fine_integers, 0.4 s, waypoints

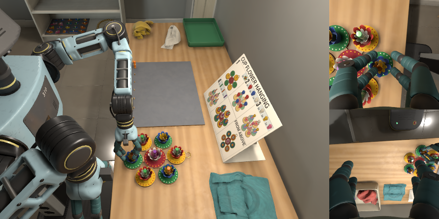R 352 -301 363, 0 0 -100, 0 100 0, 112, tips 19 -66 131, 19 66 131, -19 66 131, -19 -66 131. L 381 -48 92, 4 -37 -93, -99 -11 1, 24, tips 19 20 131, 19 -20 131, -19 -20 131, -19 20 131. Base. Camera 491 -485 881, 4 65 -76, 100 -2 3
35215,-30086,36257,2,-31392,-15,11170,1858,-6587,13115,1857,6574,13120,-1857,6574,13120,-1857,-6572,13120,38065,-4753,9189,21236,-19035,4085,2359,1857,1990,13130,1857,-1990,13121,-1857,-2043,13082,-1857,2018,13091,0,0,0

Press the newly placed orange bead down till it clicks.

35256,-30094,36246,3,-31397,2,11170,1858,-6583,13116,1857,6567,13122,-1857,6567,13123,-1857,-6567,13122,37472,-4872,7761,21233,-19050,4093,2469,1857,2050,13155,1857,-2051,13138,-1857,-1998,13106,-1857,2028,13086,-1,-59,-1
